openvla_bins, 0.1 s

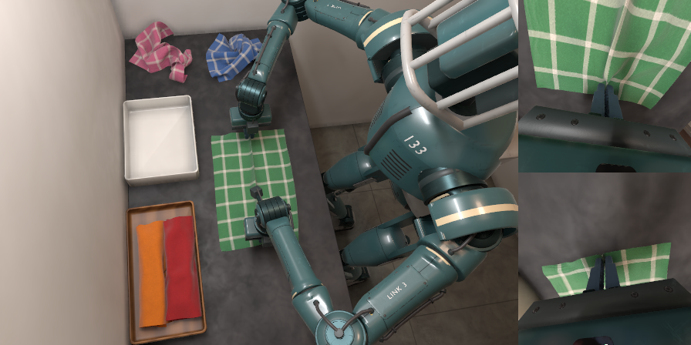R -29 -115 1207, -6 42 91, 98 -13 12, 5. L 12 176 1076, -8 42 90, 99 -8 12, 4. Camera 1063, 6 -42 -91

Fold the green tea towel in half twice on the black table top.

128 128 128 128 128 128 16 128 128 129 128 128 128 14
